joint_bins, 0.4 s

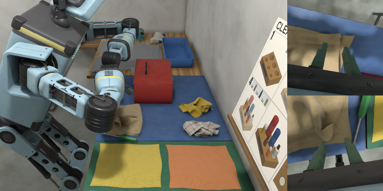R joints 107 41 -90 137 -102 92 -85, 333 -139 74, 2 -1 -100, 2 -100 1, 41. L joints 120 16 -102 126 -95 79 -70, 316 24 70, -1 0 -100, 1 100 0, 34. Torso joints 384. Base. Camera 473 -1208 769, 0 87 -48, 100 0 0

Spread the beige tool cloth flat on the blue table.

126 128 126 125 124 126 125 88 125 125 126 127 124 127 130 78 128 128 128 128
